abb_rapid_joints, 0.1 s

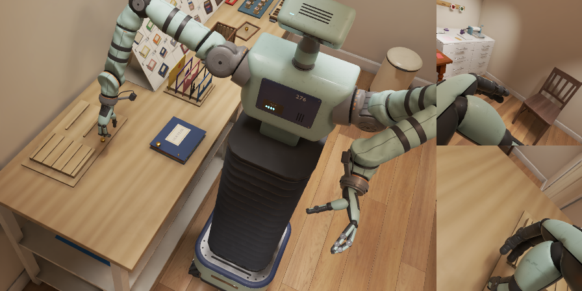R joints 28 114 -92 106 9 9 89, 209 -570 110, -21 7 -98, 98 -6 -21, 30, tips 13 18 104, 20 60 105, 5 61 105. L joints -20 145 32 126 -145 48 -8, 497 205 498, 68 -58 -44, -61 -78 9, 81, tips 13 10 103, 18 -89 104, 3 -89 105. Torso joints 341. Base. Camera 1059 99 1322, -62 -18 -76, -41 90 11
T_ROB_R: MoveAbsJ [28.4,114.1,-91.7,105.8,9.0,8.8,89.2], vmax, fine, tool0;
T_ROB_R: g_MoveTo 29.6;
T_ROB_R: Set_thumb [12.7,18.2,104.4];
T_ROB_R: Set_index [20.5,60.3,105.1];
T_ROB_R: Set_middle [5.0,60.5,105.4];
T_ROB_L: MoveAbsJ [-20.0,145.0,32.2,126.2,-144.6,47.6,-7.5], vmax, fine, tool0;
T_ROB_L: g_MoveTo 80.6;
T_ROB_L: Set_thumb [12.7,10.3,103.3];
T_ROB_L: Set_index [17.8,-89.0,104.3];
T_ROB_L: Set_middle [3.4,-89.5,105.3];
Set_torso [340.9];
Set_base [0.0,0.0,0.0];

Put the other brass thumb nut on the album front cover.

T_ROB_R: MoveAbsJ [33.9,112.4,-99.0,100.8,20.7,15.2,70.8], vmax, fine, tool0;
T_ROB_R: Set_thumb [13.0,18.0,104.3];
T_ROB_R: Set_middle [5.1,61.1,104.7];
T_ROB_L: MoveAbsJ [-20.0,145.0,32.2,126.2,-144.5,47.6,-7.5], vmax, fine, tool0;
Set_base [0.1,0.0,0.0];
